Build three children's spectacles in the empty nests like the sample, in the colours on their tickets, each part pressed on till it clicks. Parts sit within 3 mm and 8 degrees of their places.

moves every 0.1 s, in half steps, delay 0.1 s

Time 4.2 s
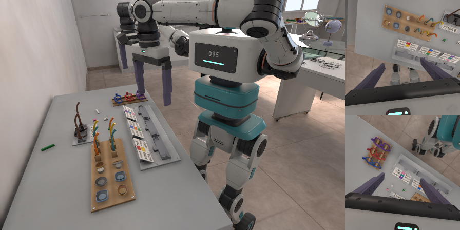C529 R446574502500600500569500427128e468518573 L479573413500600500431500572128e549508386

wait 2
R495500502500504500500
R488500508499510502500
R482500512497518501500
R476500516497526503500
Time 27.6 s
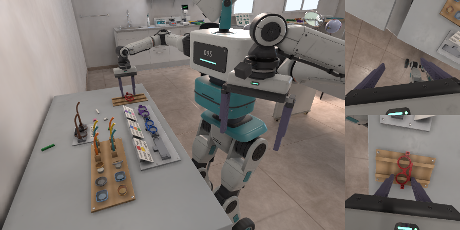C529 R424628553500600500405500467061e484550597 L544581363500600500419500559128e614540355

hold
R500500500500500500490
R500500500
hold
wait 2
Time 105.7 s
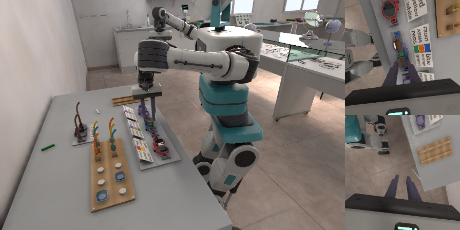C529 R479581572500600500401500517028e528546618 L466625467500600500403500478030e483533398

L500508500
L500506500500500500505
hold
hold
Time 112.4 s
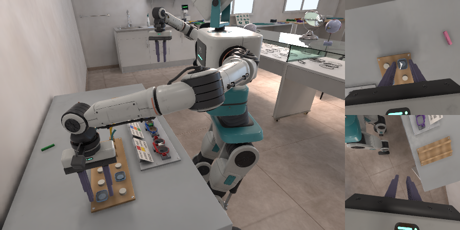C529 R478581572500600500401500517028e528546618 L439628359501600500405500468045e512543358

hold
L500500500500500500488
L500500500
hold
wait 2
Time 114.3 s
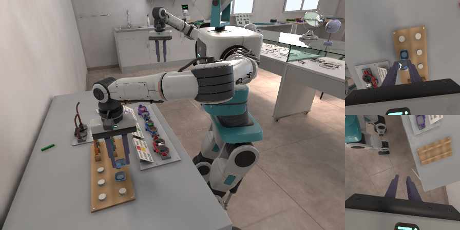C529 R479581572500600500401500517028e528546618 L450620389500600500405499468034e517538356

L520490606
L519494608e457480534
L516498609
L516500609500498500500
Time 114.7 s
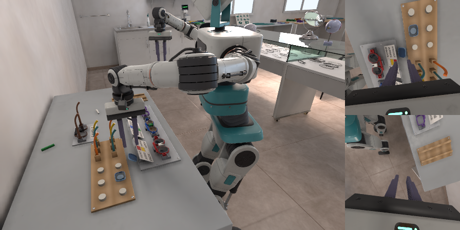C529 R479581572500600500401500517028e528546618 L454618413500600499405499468033e509535361

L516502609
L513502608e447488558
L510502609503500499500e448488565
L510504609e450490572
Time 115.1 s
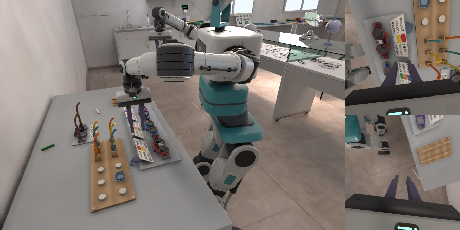C529 R479581572500600500401500517028e528546618 L457618437500600499405499468033e497532374

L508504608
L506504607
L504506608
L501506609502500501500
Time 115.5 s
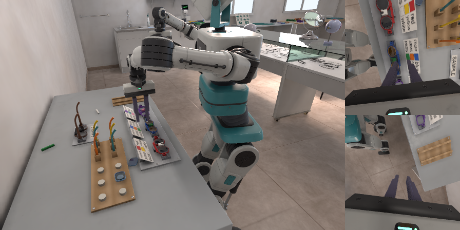C529 R479581572500600500401500517028e528546618 L459619461500600499405500467033e486531392

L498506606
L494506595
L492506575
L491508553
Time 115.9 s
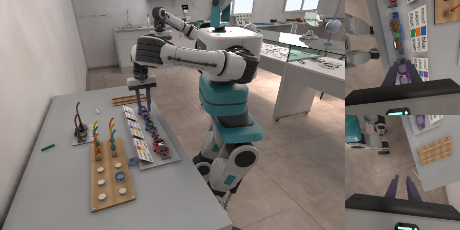C529 R479581572500600500401500517028e528546618 L459620483501600499405500467033e479533412

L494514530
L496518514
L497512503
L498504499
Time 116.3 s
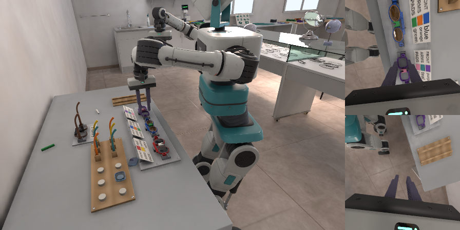C529 R478581572500600500401500517028e528546618 L457623489500600500405500467033e478536420

hold
hold
L501492494500498500521e502488494
L500484480
L499484456500494500500
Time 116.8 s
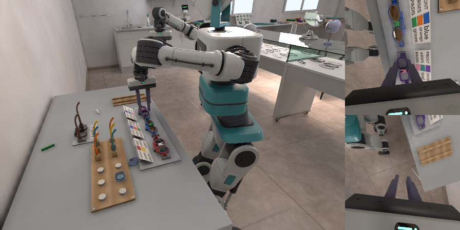C529 R478581572500600500401500517028e528546618 L457622488500600500406500467033e478534418

L499490432500488500500
L497492410500470500500
L498490399500452500500
L498490399500440500500
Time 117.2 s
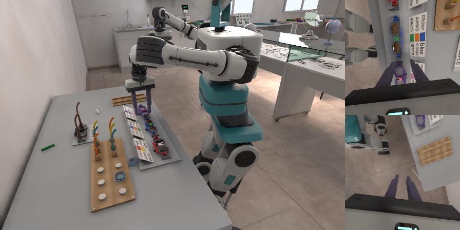C529 R478581572500600500401500517028e528546618 L457620475500600500411500455054e481532406

L498490403498434499500e534482425
L500492409498432499500e537482435
L498496412498432499500e538488438
L498498414500434500500e538494442
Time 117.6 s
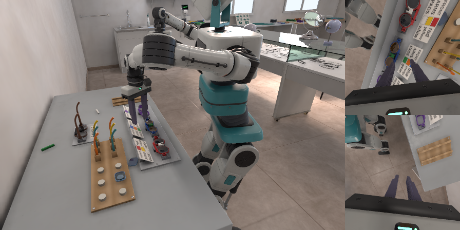C529 R479581572500600500401500517028e528546618 L457618453499600500442500418054e488528388

L498500414500434500500e539496445
L498500412498432499500
L497500410499432497500
L498500403500436500500
